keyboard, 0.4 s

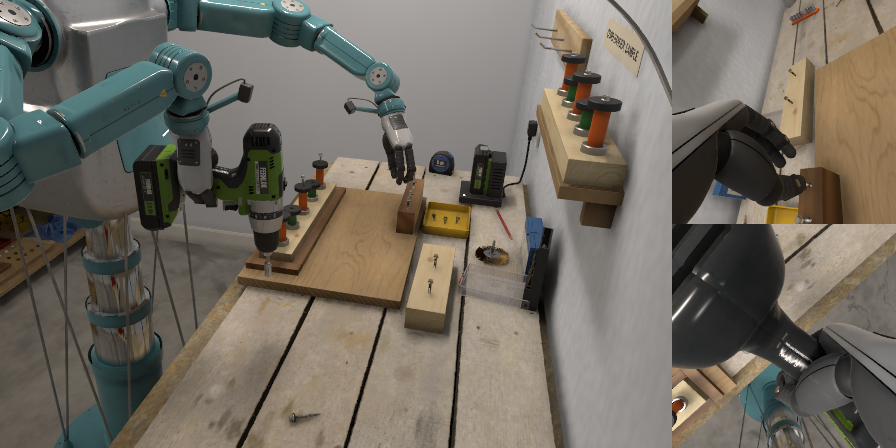R -190 392 922, 9 68 73, -9 74 -67, 0, tips 20 57 110, 21 45 88, 5 37 79. L 158 492 1266, 9 100 0, -35 3 94, 21, tips 15 -29 124, 21 -65 125, 4 -64 126. Base. Camera 648, 1 44 90, 100 -3 0

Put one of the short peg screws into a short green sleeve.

L> d18 f3 q3
